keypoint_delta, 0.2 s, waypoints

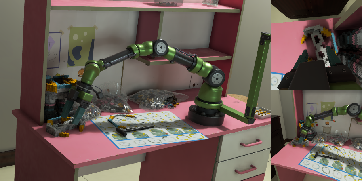R -184 696 1706, -31 91 -26, -69 -2 73, 65. Camera 744, 4 31 95, 99 -12 0

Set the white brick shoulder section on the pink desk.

R495517499499499500499499500
